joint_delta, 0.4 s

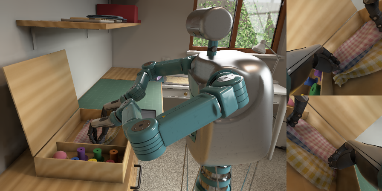R joints 85 33 -99 113 19 -79 94, 553 -98 36, 24 0 -97, 97 -1 24, 0, tips 13 37 125, 24 46 124, 9 50 126. L joints 78 31 -89 111 16 -80 86, 561 85 36, 24 0 -97, -97 1 -24, 0, tips 16 -39 125, 25 -51 126, 8 -52 127. Torso joints 236. Base. Camera 333 896 532, 4 -95 -32, -100 -5 4

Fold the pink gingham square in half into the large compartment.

R500500500500499500500515t502490499i500520501m499517499 L500500500501500499500517t500512499i500483501m499485499 B500500500
